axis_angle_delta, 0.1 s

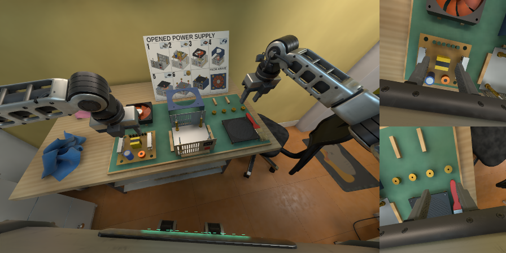R 554 -229 110, 16 4 -99, 25 -97 0, 50. L 363 223 104, 23 6 -97, 24 -97 -1, 51. Base. Head 3 51. Camera 116 3 459, 62 3 -78, 5 -100 0

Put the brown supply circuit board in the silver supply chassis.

right position: 0.5 2.2 4.5; rotation: 0.24 -0.97 -0.06 4.2; gripper: 5.6
left position: -0.3 -0.4 -0.7; rotation: -0.99 -0.02 0.16 0.3
head: -0.1 0.0
